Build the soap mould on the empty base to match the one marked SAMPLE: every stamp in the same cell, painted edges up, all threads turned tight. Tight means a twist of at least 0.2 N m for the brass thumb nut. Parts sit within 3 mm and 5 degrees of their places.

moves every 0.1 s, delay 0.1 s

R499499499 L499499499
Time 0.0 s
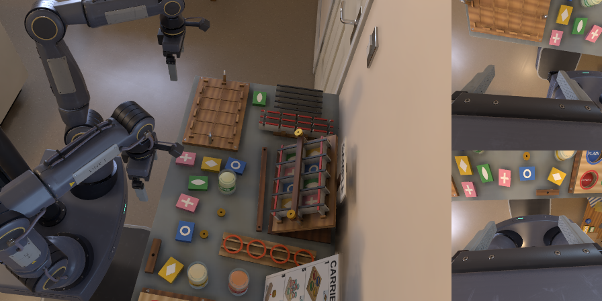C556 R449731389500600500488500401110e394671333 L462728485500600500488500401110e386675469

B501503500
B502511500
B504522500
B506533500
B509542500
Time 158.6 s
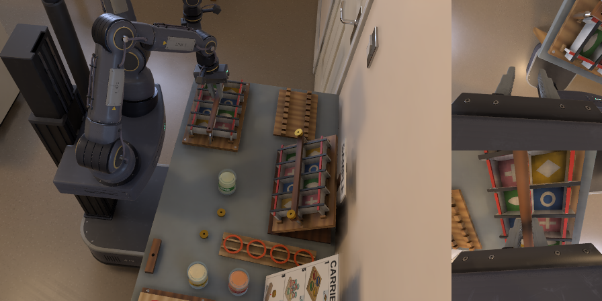C556 R493784503519598490404521518017e425687472 L471779561500600500514500401040e406676553

R499509500
R499508499
R499510499
R499512499
R499509499499499500500
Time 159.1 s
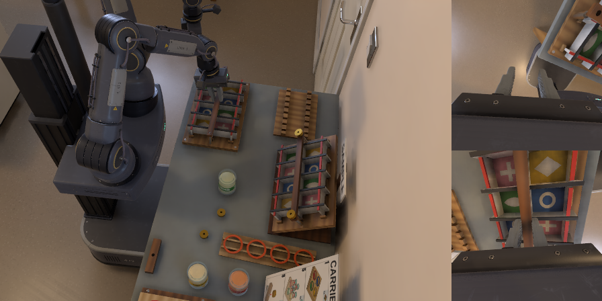C556 R493790503519598492404520518017e427688473 L471779561500600500514500401040e406676553

hold
hold
R499502499
R500495499499500500500
R499484498497501499500
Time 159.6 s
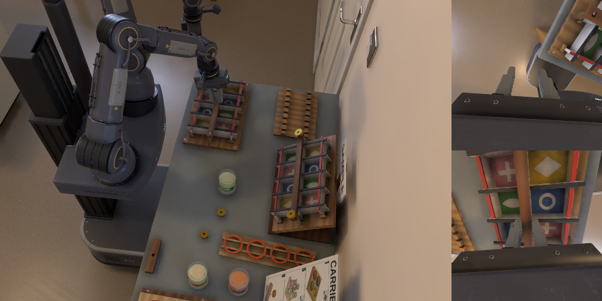C556 R493791503518598491404520518017e427689474 L471779561500600500514500401040e407676553

R499478498494501499500
R499484499495500499500
hold
hold
hold
R500503500
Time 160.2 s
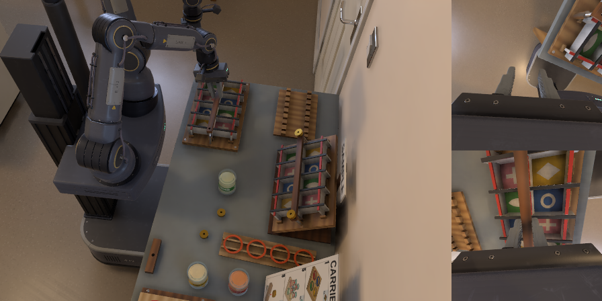C556 R493784503519597485404522517017e424688474 L471779561500600500514500401040e406676553

R500507501501500501500
R500509501
R499508500
R499510499
R499514499
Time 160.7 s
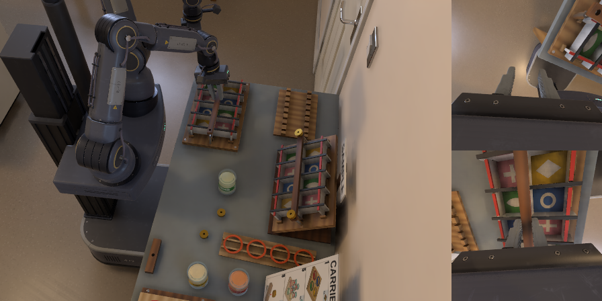C556 R493787503519597486404521517017e426690475 L471779561500600500514500401040e406676553

R499514499
R500505499
hold
hold
R500503499
R500504499
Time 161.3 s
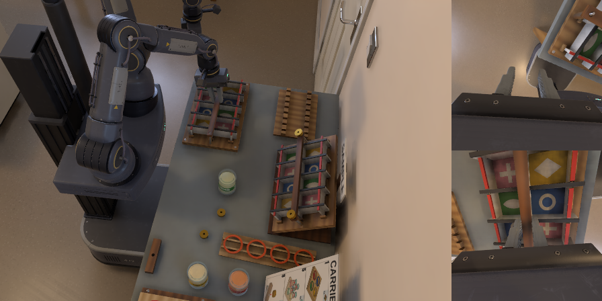C556 R493791503518597485404520517017e427691476 L471779561500600500514500401040e406676553

R500505499501500500500
R500504499501500500513
hold
hold
hold
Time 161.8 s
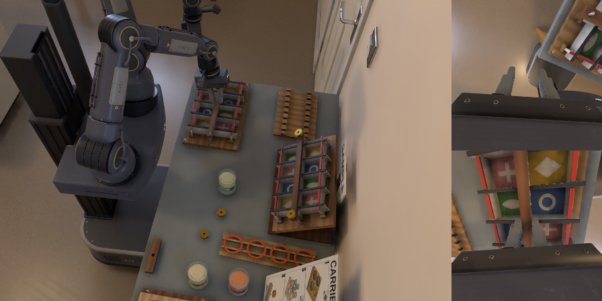C556 R493792503517597486404520517022e427691476 L471779561500600500514500401040e406676553

R499500499
hold
R499498499
R499490499
R499480498500498500510
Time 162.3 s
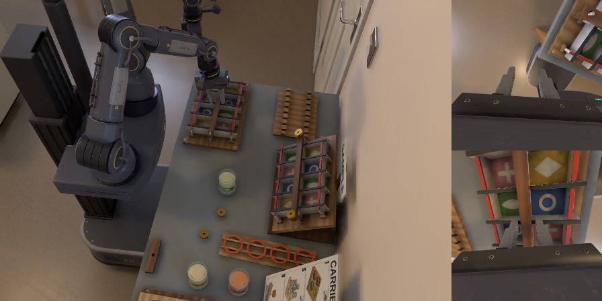C556 R493792503518597486404520517030e427691476 L471779561500600500514500401040e406676553

R496470490500493501500
R493465479501488501500 L500499497500499500500
R489469466501485502500 L502500484500498500500
R486477456501484502500 L504500469500497500500
R484485449501484502500 L506501457500497500500
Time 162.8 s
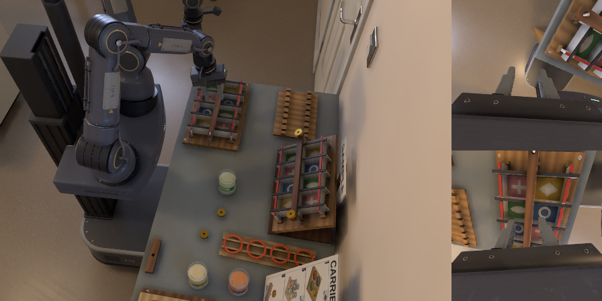C556 R489777493518598491402518500040e423681463 L472779557500600500516500401040e407676554

R483491447501483502500 L507501450500496500500
R483496446500483503500 L508501445500495500500
R483498446500483503500 L509501443500495499500
R483499448500484502500 L508501443499495499500
R482500446500484502500 L508501441499495500500
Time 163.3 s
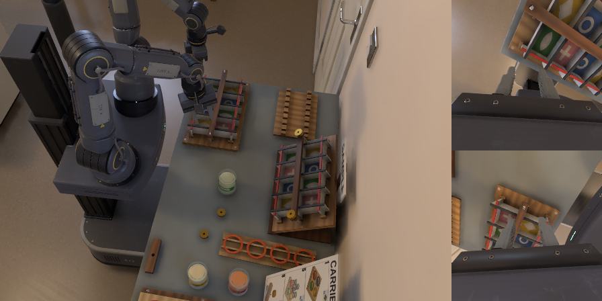C556 R481774466516599498406514470040e418671436 L476780530500600501524501403040e415676554

R483500447499484503500 L509501443499495500500
R483500446499484503500 L509501443500495500500
R483499445499483502500 L509501441499494500500
R482499446499483502500 L509501441499495500500
R483500446499484503500 L509501442499495499500
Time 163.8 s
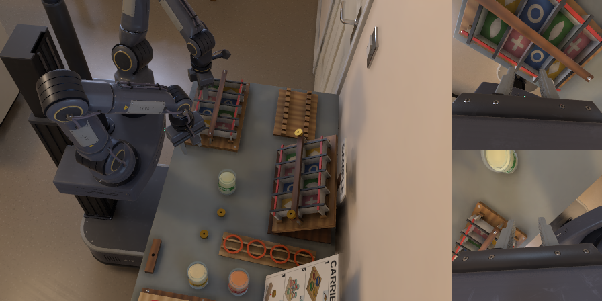C556 R471774438512599502419511443040e409672406 L480781500499600501533501406040e436675547

R482500445499484503500 L509501442499495499500
R482499446498484502500 L509501442499495500500
R482499446498484502500 L509502443500495500500
R483499447498484502500e470525469 L509502444500495500500
R483499445498483503500e469526471 L509501443499495499500
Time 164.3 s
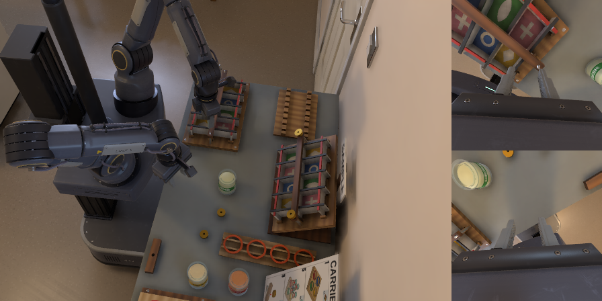C556 R462774410507600504439508421040e393683382 L485782470500600501542501409040e454677528

R483499446497484502500e471526477 L509501445499495499500
R483499445497484502500e471526481 L509501444499495499500
R483498446497484502500e474525485 L509501445499495500500
R483499445497483503500e477524487 L509501444499495500500
R483500447497484502500e481521491 L509501444500494500500
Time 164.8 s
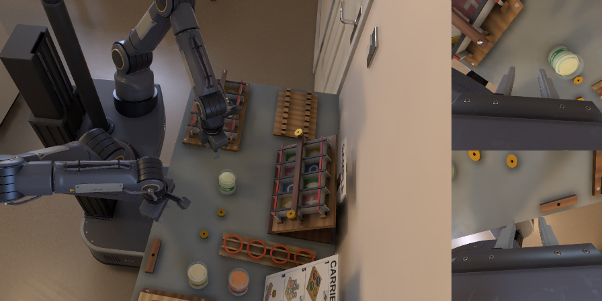C556 R453774382503600503466504406040e377697370 L489783440500600500550501414040e463684505

R485503453497486502500e485518493 L509502445500495499500
R488509464498488502500 L509504444499495499500
R493513477498491501500 L509508445499495500500
R496509490498495501500 L508515449499495500500
L506521458499496499500
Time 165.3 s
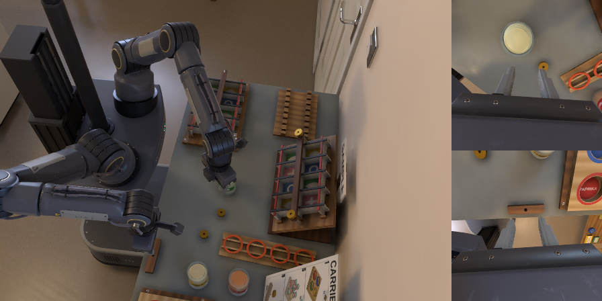C556 R447779363500600501487501401040e370706366 L494786411499600501558501419040e466699481

R499499500 L504524472499496499500
L502523486
L501514496
L500504500499499500500
L500499501
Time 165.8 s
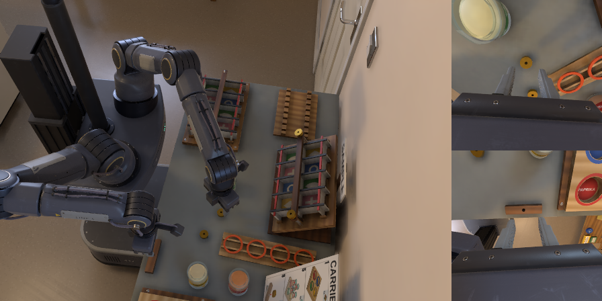C556 R447779362500600500487500401040e370706366 L495796400500600500562500421040e467712468

L500499501500500500500
hold
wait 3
R499499502 L499499502
R500498503 L499499503
hold
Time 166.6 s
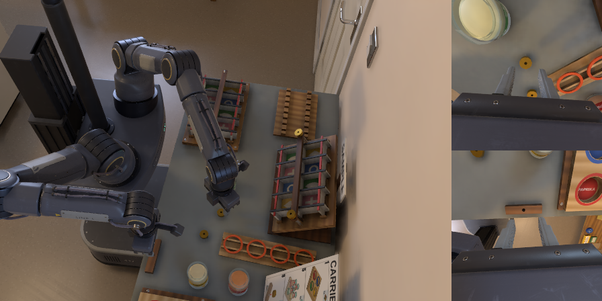C556 R447779363500600500487500401040e370706366 L495796400500600500562500422040e467712469

hold
L499499501
hold
L499503501
L499509501
L499517501500501500500
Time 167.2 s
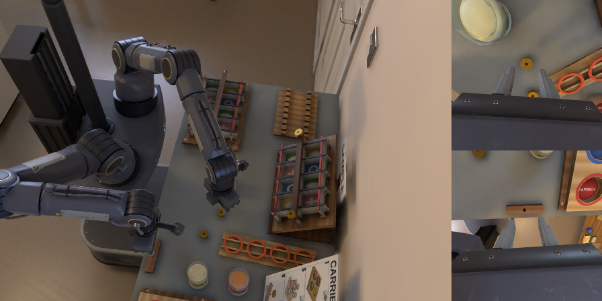C556 R447779363500600500487500401040e371706366 L495797400500600500562500422040e467712469

L499523501
L498523501500501500500
L499518501
L499511501
L500506501
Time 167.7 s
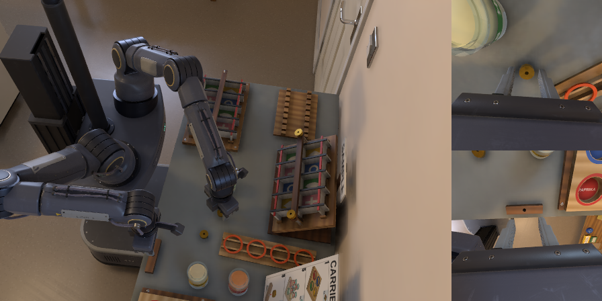C556 R447779363500600500487500401040e371706366 L495807400500600500561501421040e468717467

L499502501
hold
hold
L499499501500500499460
hold
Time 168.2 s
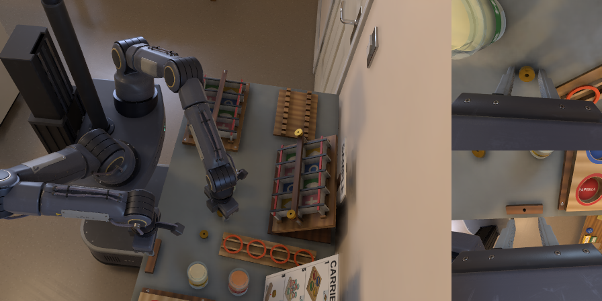C556 R447779363500600500487500401040e371706366 L495808400500600500561501421040e468717466

hold
hold
hold
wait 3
L500488501
L500477502
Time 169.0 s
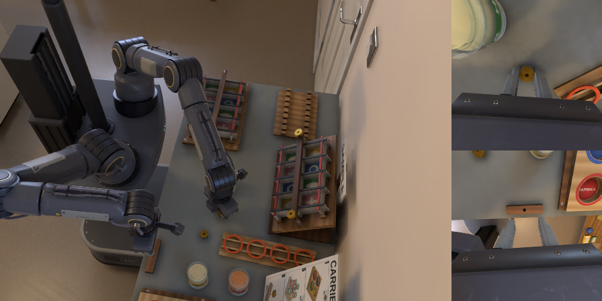C556 R447779363500600500487500401040e371706366 L495808400500600501561500421025e468717466

L499463507
L498457514500499500500e499475518
L499454525500498500500
L500459536500497501500
L500465545500497501500
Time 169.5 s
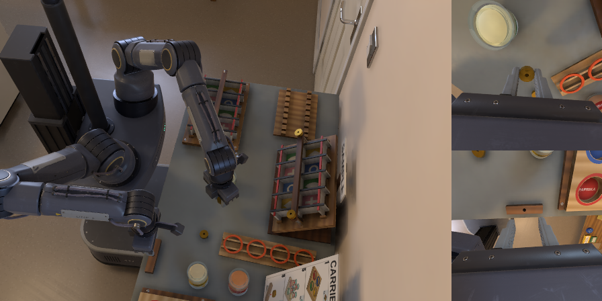C556 R447779363500600500487500401040e371706366 L495791406501600500562500422025e467706474

L500472550
L500478554501498500500
L501482557500497500500
L500487557
L500490559500498500500
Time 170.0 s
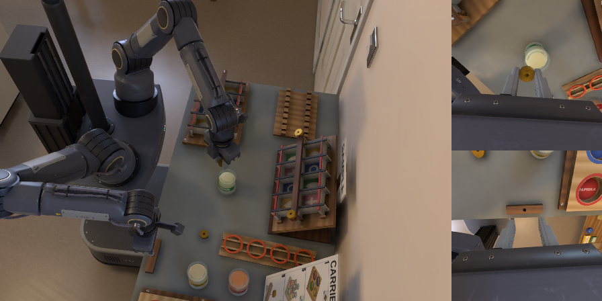C556 R447779363500600500487500401040e371706366 L496777431500600500566500425025e464688497

L499493557501498500500
L500495558501498500500
L500496559501497501500
L500498559
L500499558500498500500
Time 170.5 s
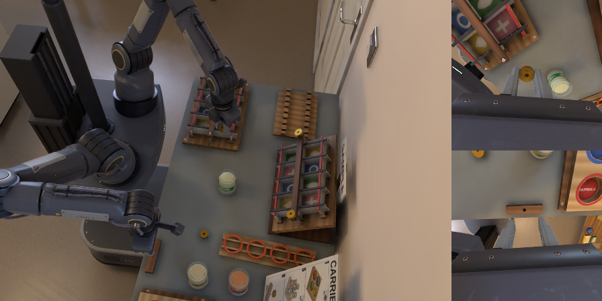C556 R447779363500600500487500401040e371706366 L497773461500600500569500427025e457679519

L500499558500498500500
L500499559500498500500
L500499559501497500500
L500499559
L500499558500498500500
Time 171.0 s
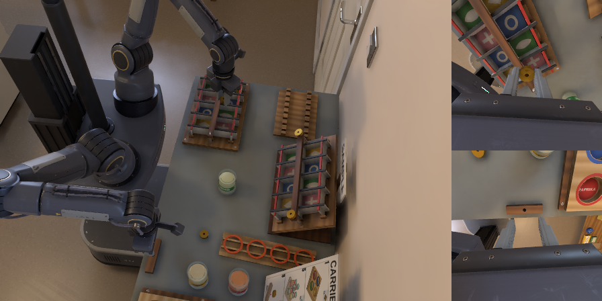C556 R447779363500600500487500401040e371706366 L497773491500600500571500430025e447676538

L500500557500498500500
L500500557501497500500
L500501557
L500503558500498500500
L500511552500498500500
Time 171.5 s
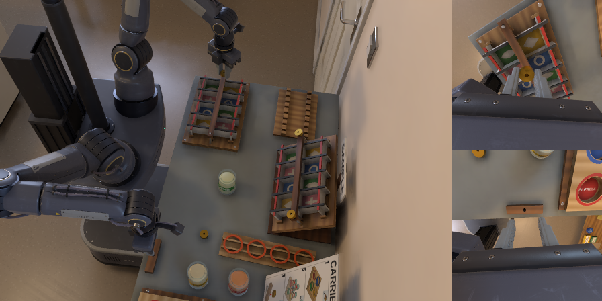C556 R447779363500600500487500401040e371706366 L498773521500600500574500433025e436675548

L500519543501498500500
L500523526501498500500
L500521510
L500513502
L500504500
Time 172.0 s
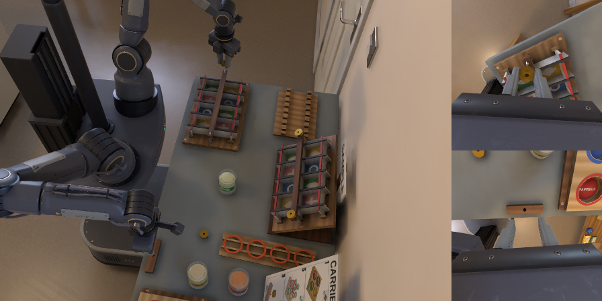C556 R447779363500600500487500401040e371706366 L498782539500600500576500435025e437676550

hold
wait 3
L500500500
hold
hold
hold
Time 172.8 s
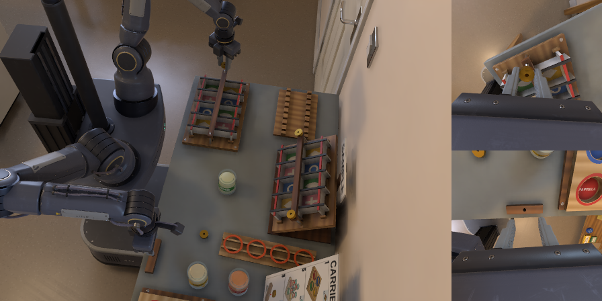C556 R447779363500600500487500401040e371706366 L499784539500600500576500435025e438676550

L499505500
L499511499
L500511500
L500509501
L499507501
L499506500
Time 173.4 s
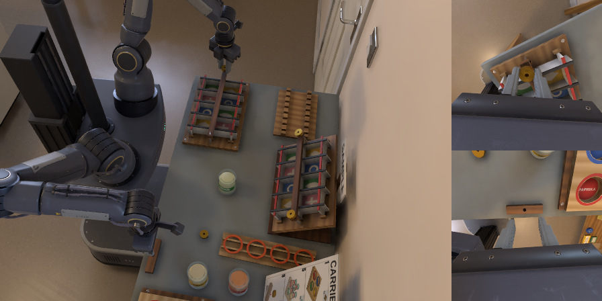C556 R447779363500600500487500401040e371706366 L499788539500600500576500435025e442677549

L499503500
hold
hold
R506502504500495500500
R514504509500488500500
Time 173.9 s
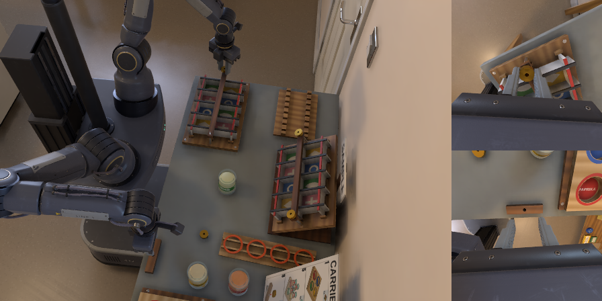C556 R447779363500600500488500401040e371706366 L499789539500600500576500435024e443677549

R524507514500481499500e525504484
R529509517500476499500e532506481
R534511520500472500500e541508479
R538511522500469500500e547510479
R539512523500468499500e549515479
